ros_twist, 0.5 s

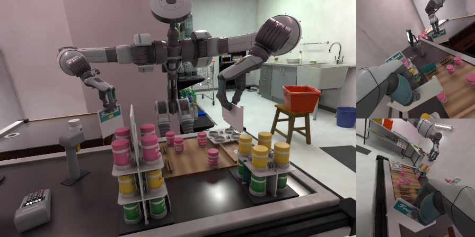R 402 -402 224, 5 6 -100, 64 76 8, 0, tips 21 48 153, 30 67 154, 6 67 154. L 787 63 282, -1 -6 -100, 3 100 -6, 0, tips 21 -48 153, 30 -67 155, 6 -68 155. Camera 1427 -241 469, -93 17 -31, 20 98 -7

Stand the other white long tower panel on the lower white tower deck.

right_twist: {linear: {x: 0.000, y: 0.000, z: 0.000}, angular: {x: 0.00, y: 0.00, z: 0.00}}
right_gripper: {position: 0.000}
right_thumb: {thumb_x: 0.000, thumb_y: 0.000, thumb_z: 0.000}
right_index: {index_x: 0.000, index_y: 0.000, index_z: 0.000}
right_middle: {middle_x: 0.000, middle_y: 0.000, middle_z: 0.000}
left_twist: {linear: {x: 0.133, y: 0.132, z: -0.084}, angular: {x: -0.03, y: 0.00, z: -0.01}}
left_gripper: {position: 0.000}
left_thumb: {thumb_x: 0.000, thumb_y: 0.000, thumb_z: 0.000}
left_index: {index_x: 0.000, index_y: 0.000, index_z: 0.000}
left_middle: {middle_x: 0.000, middle_y: 0.000, middle_z: 0.000}
